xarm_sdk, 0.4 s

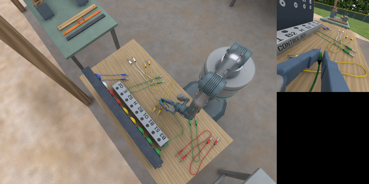R 523 -143 62, 25 -87 -42, -97 -25 -6, 11. Base. Camera 836 157 1382, -15 -33 -93, -78 61 -9
arm.set_servo_cartesian([523.1, -143.4, 62.4, -172.5, -64.6, -82.5])
arm.set_gripper_position(107)
base.move(0.0, 0.0, 0.0)

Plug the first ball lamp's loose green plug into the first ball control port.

arm.set_servo_cartesian([540.2, -137.3, 99.2, -165.2, -50.9, -98.6])
arm.set_gripper_position(0)
